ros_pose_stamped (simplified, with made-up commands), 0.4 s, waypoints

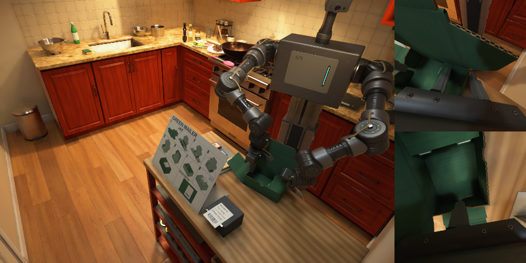R 470 -65 60, 1 0 -100, 100 -6 1, 0. L 443 105 71, -56 -32 -77, -14 95 -29, 44. Base. Camera 1358 215 924, -66 -47 -58, -59 81 3
right_pose: {position: {x: 0.4698, y: -0.0652, z: 0.0597}, orientation: {x: 0.729, y: 0.684, z: 0.004, w: 0.001}}
right_gripper: {position: 0.0000}
left_pose: {position: {x: 0.4430, y: 0.1054, z: 0.0706}, orientation: {x: 0.025, y: -0.939, z: 0.161, w: 0.302}}
left_gripper: {position: 0.0440}
base: {forward: 0.0000, left: 0.0000, turn_left: 0.000}

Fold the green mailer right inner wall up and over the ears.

right_pose: {position: {x: 0.4693, y: -0.0665, z: 0.0524}, orientation: {x: 0.729, y: 0.684, z: 0.003, w: -0.002}}
left_pose: {position: {x: 0.4483, y: 0.1036, z: 0.0547}, orientation: {x: -0.016, y: -0.954, z: 0.022, w: 0.298}}
left_gripper: {position: 0.0436}
base: {forward: -0.0001, left: 0.0000, turn_left: 0.001}
